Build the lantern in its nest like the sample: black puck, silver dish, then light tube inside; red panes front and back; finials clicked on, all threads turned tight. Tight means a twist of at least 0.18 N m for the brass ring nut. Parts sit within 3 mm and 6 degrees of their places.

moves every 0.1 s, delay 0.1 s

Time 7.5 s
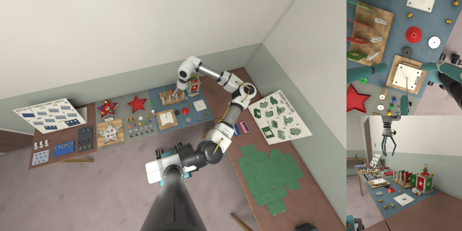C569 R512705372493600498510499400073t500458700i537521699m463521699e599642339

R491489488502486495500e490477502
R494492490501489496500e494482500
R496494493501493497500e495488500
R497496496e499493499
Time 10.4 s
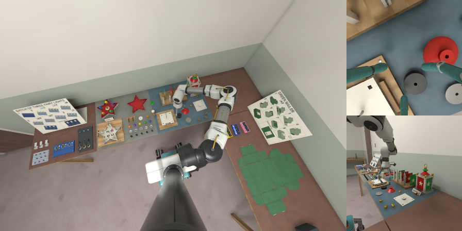C569 R510772369500600500576500436073t500458700i537521699m463521699e587660347

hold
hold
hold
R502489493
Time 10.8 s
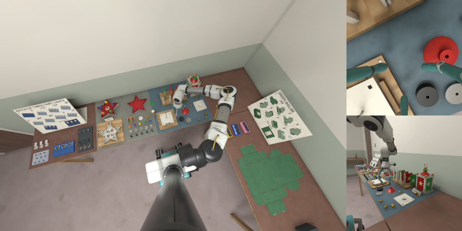C569 R510772369500600500576500435073t500458700i537521699m463521699e587660347

R507481485
R516483470500499500500
R524492457
R523507460
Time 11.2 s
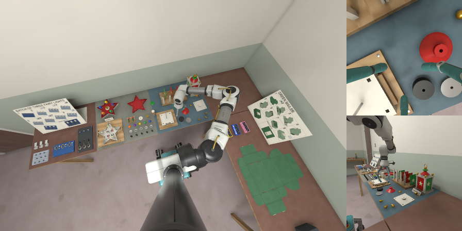C569 R512768364500600500577500436073t500458700i537521699m463521699e591658345

R515516472
R507515486
hold
hold
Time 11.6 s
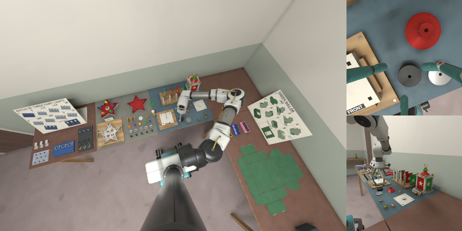C569 R518771354500600500577500436073t500458700i537521699m463521699e597660341

hold
hold
hold
R499491498500498500500e504495498
R500484496500496500500e506490497
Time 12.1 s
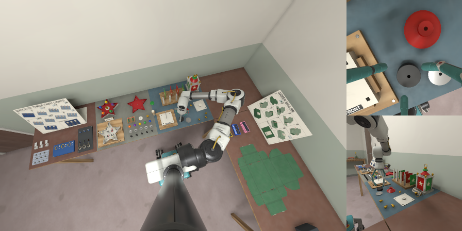C569 R519772354500600500577500436073t500458700i537521699m463521699e597660341

R503486493500490500500
R505494489500485500500
R505506490500486500500
R503512493
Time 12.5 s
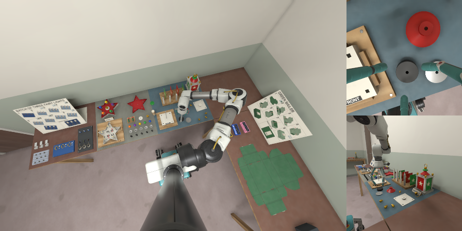C569 R519769352500600500583500444073t500458700i537521699m463521699e599658340

R501511496
R499506498500499500500
hold
hold
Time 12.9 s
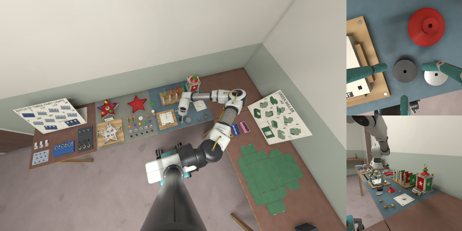C569 R520772351500600500587500450073t500458700i537521699m463521699e599659340

R500499499
hold
R500505499
R500514499
R500523499
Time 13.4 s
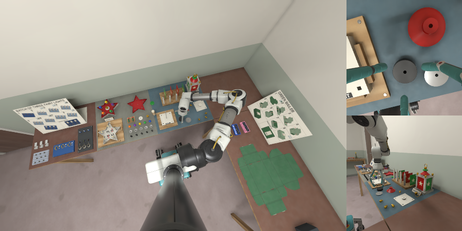C569 R520773351500600500587500450073t500458700i537521699m463521699e599660340

R500526499
R499521499
R499512498
R499504499
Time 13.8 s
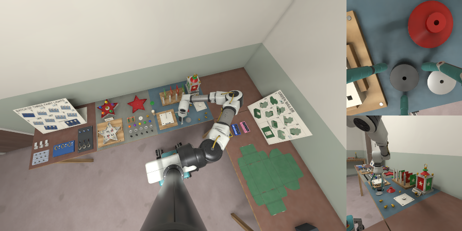C569 R521781351500600500587500450073t500458700i537521699m463521699e597664341

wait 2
Rt500503500i498499500m502499500
Rt500505500i496497500m504497500
Rt500505500
Rt500505500i496498500m504498500
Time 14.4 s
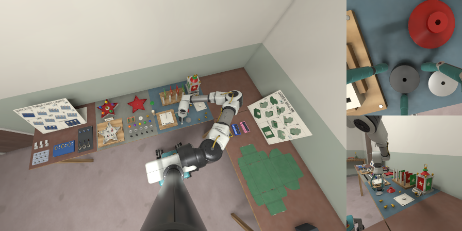C569 R521782351500600500587500450068t500460700i535520700m465520700e596664341

Rt500505500i495498500m505498500
Rt500505500i495498500m505498500
Rt500505500i496497500m504497500
Rt500505500i496497500m504497500
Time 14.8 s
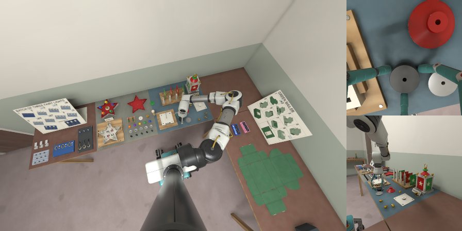C569 R521782351500600500587500450055t500467700i530517700m470517700e597664341

Rt500505500i496497500m504497500
Rt500501500i495497500m505498500
Rt500505499i494497499m506497499
Rt500512497i486492496m514492496
Rt500519494i478487492m522487492
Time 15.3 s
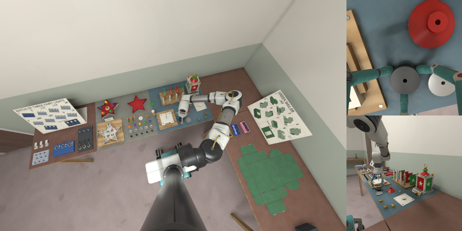C569 R521782351500600500587500450048t500470700i527515700m473515700e597664341

Ri477487492m524486492
hold
hold
R499487499
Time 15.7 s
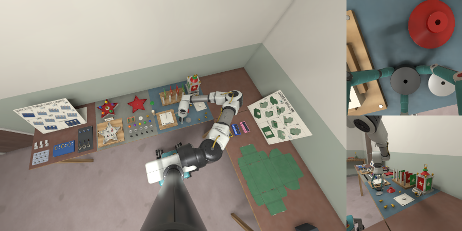C569 R521782351500600500587500450045t500473698i526515699m474515700e597664341

R499473499i477488493e507485497
R499454499
R499440499
R498430498
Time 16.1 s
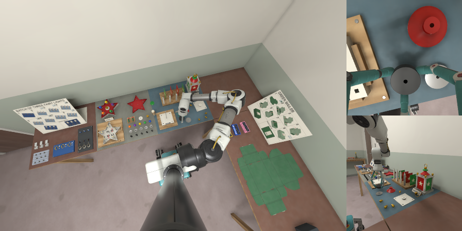C569 R520773351500600500587500450045t500473698i526515699m474515700e598660340

R497425498500499499500
R489425498500498499500
R480427498500496499500e496469502
R467434498499494499500e482471512
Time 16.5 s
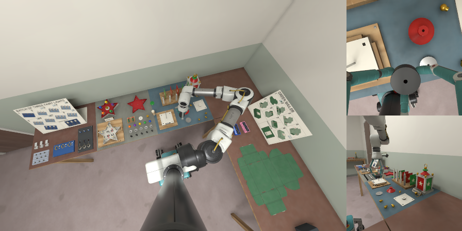C569 R518748351500600500587500451045t500473698i526515699m474515700e602651338

R455441499499491499500e467472520
R445450499499489499500e455477525
R437458498500488500500e446479526
R435465498500487500500e444482524
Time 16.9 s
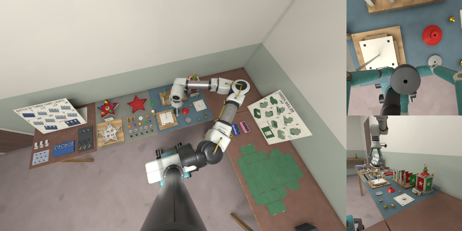C569 R504729351501600500592499461045t500473698i526515699m474515700e592641344

R438473497500488500500t500516496i476488492e446485520
R452489498500491500500
R470505498500494501500
R486511498
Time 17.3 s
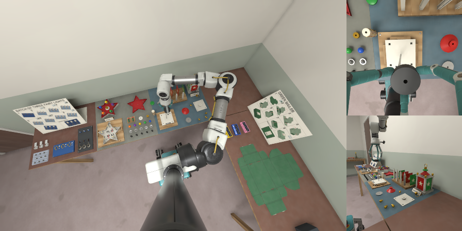C569 R485721350501600500596499473045t500473698i525515699m474515700e574635351

hold
hold
hold
hold
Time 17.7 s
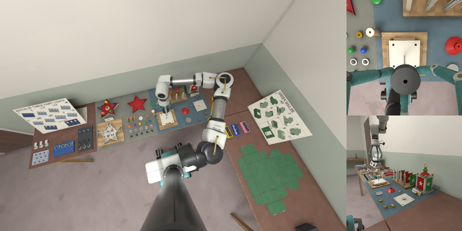C569 R483724350500600500597500475045t500473698i525515699m474515700e571637352

R499499499
R499501500
R498503500
R498505501
R498505501
R498505500
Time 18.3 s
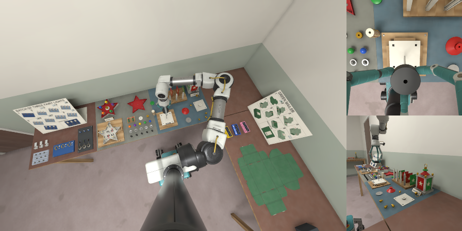C569 R483725351500600499597500475045t500473698i525515699m474515700e570638353

R499505499
R499506499t500515496i476489492m524486491
R499506499
R499506499
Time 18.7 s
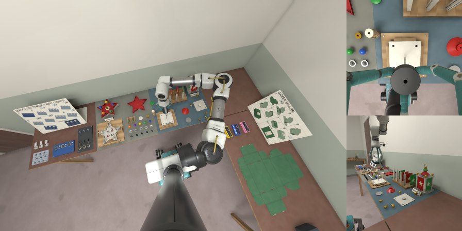C569 R483727351500600500597500475045t500473698i525515699m474515700e570639353

R499505498
R500503498
hold
hold
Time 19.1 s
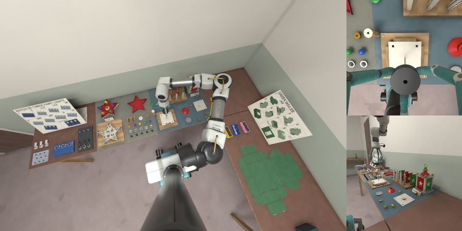C569 R483730351500600500597500475045t500473698i525516699m473515699e569640353

R499499499
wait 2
R499504499500500499500
R499510499
R499514499
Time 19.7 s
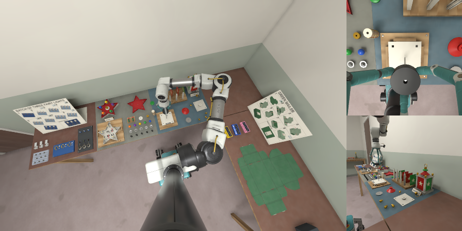C569 R483731351500600499597499475045t500473698i525516699m473515699e569640353

R499516499500500499500
R499519499
R499524498t500515497i477488493m525487492
R499530499
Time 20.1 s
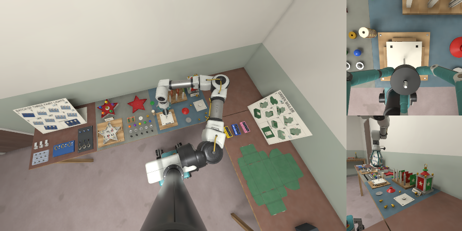C569 R483737351501600499597498475045t500473698i525516699m473515699e568643354

R500536499
R500539499e494517502
R499540499e495519501
R499539499e496521501
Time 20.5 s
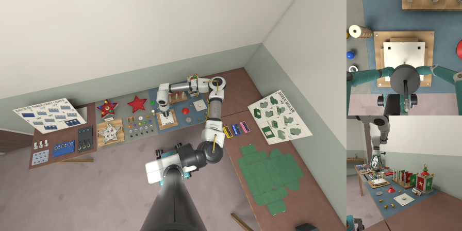C569 R483749351502600499597498475045t500473699i525515699m474515699e566648354

R499538499e495520501
R500535498e496521500
R500528498e497515500
R499516499e499509500
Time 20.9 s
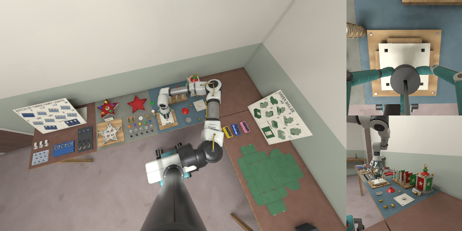C569 R483762351502600499597498475045t500473699i525515699m474515699e564655355

R500508498e500507499
Re503504499
hold
hold
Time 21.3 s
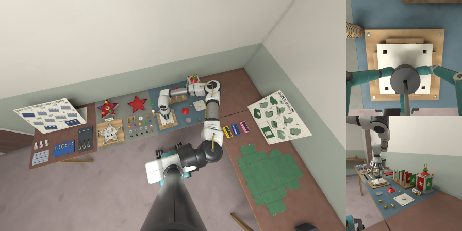C569 R483766351501600499597498475045t500473699i525515699m474515699e563658355

hold
Rt500507499i488494497m513494497
Rt500501500i500500501m500500501
Rt500499500i501501500m499500500
Rt500499500i501501500m499501500
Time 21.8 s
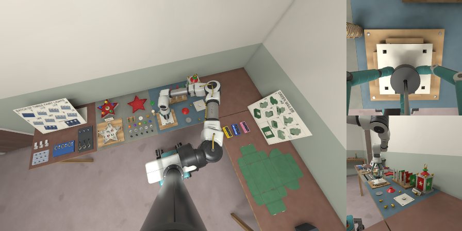C569 R483766351501600499597498475048t500472699i526516700m472516700e563658355

Rt500498499i501501499m499501499
Rt500497500i502501500m498501500
Rt500491500i506503500m494503500
Rm495502500
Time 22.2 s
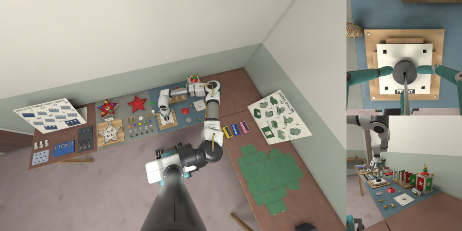C569 R483766351501600499597498475053t500469699i528517699m470517700e563658355

Rm497502500
Rt500498500
Ri501500500
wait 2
R499487499t500496500i503502500m497502500
R499474499
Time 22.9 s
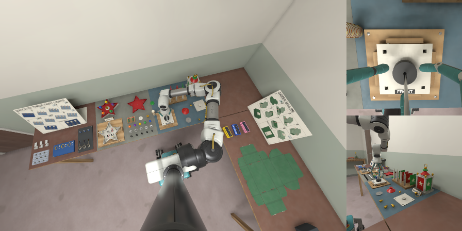C569 R483765351501600499597498475065t500461699i534520700m466520700e563658355

R499454499
R499441499
R500431499
R502427499500501499500e513461495
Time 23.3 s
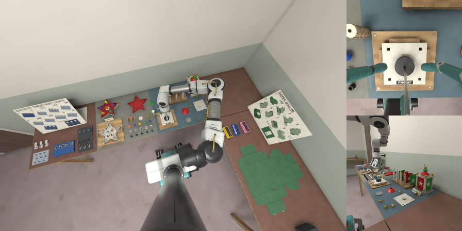C569 R483750351501600500597499475071t500458699i536521699m464521700e566652355

R508426498500502499500e519460492
R517430497500504499500
R535450496500508500500
R551474495500511500500
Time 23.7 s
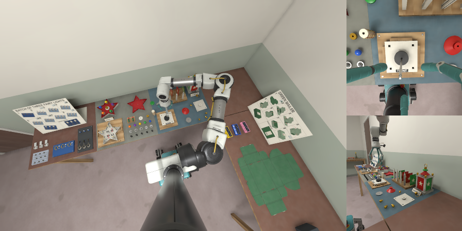C569 R487726351502600500596498472072t500458699i536521699m464521700e572639352

R560503495500513500500
R561525496500514500500e559515473
R558541496500513500500
R555548496500513500500
